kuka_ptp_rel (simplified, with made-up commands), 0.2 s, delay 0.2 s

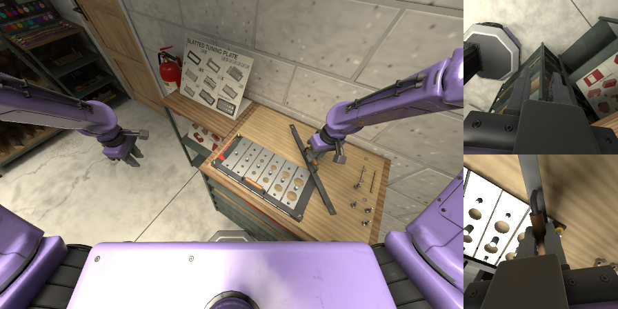R joints 153 9 -8 119 1 -38 -2, 431 -319 112, 0 0 -100, 14 -99 0, 16. L joints 159 13 -14 122 -1 -41 90, 409 353 131, -1 0 -100, 100 -4 -1, 28. Torso joints 789. Base. Head 0 58. Camera 120 -1 630, 53 0 -85, 0 -100 0

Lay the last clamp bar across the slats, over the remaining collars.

R: PTP_REL {A1 -1.71, A2 -0.31, A3 3.57, A4 -2.34, A5 -1.39, A6 -1.63, A7 -2.77}
R: GRIP(0.0)
L: PTP_REL {A1 -0.04, A2 -0.06, A3 0.07, A4 -0.03, A5 0.04, A6 -0.03, A7 0.07}
